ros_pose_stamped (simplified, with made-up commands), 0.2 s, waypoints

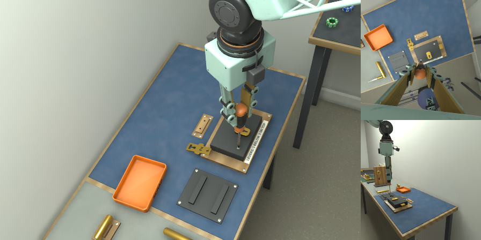R 890 -159 226, 1 0 -100, -49 -87 -1, 32. Camera 683 346 990, 35 -46 -82, -88 -45 -13
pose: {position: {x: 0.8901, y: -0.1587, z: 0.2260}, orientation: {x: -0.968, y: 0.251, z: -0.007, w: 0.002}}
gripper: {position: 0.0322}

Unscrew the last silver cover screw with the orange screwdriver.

pose: {position: {x: 0.8901, y: -0.1586, z: 0.2290}, orientation: {x: -0.917, y: 0.400, z: -0.007, w: 0.001}}
gripper: {position: 0.0014}
